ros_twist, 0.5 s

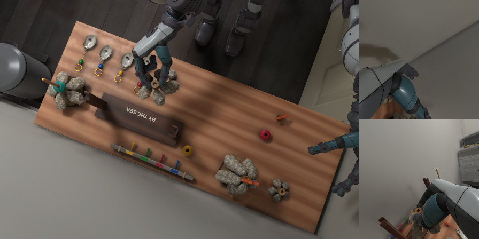R 588 -128 242, 73 38 -58, 46 -89 -1, 8, tips 22 38 153, 24 77 154, 9 55 79. L 656 392 334, 83 -54 -14, -49 -82 29, 119, tips 21 14 152, 30 -130 154, 6 -130 154. Base. Camera 730 10 1166, -7 -3 -100, -36 93 0

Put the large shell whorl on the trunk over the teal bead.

right_twist: {linear: {x: 0.064, y: -0.180, z: 0.135}, angular: {x: 0.00, y: 0.00, z: -0.31}}
right_gripper: {position: 0.000}
right_thumb: {thumb_x: 0.000, thumb_y: 0.000, thumb_z: 0.000}
right_index: {index_x: 0.000, index_y: 0.000, index_z: 0.000}
right_middle: {middle_x: 0.000, middle_y: 0.000, middle_z: 0.000}
left_twist: {linear: {x: 0.000, y: 0.000, z: 0.000}, angular: {x: 0.00, y: 0.00, z: 0.00}}
left_gripper: {position: 0.119}
left_thumb: {thumb_x: 0.000, thumb_y: 0.000, thumb_z: 0.000}
left_index: {index_x: 0.000, index_y: 0.000, index_z: 0.000}
left_middle: {middle_x: 0.000, middle_y: 0.000, middle_z: 0.000}
cmd_vel: {linear: {x: 0.000, y: 0.000}, angular: {z: 0.000}}
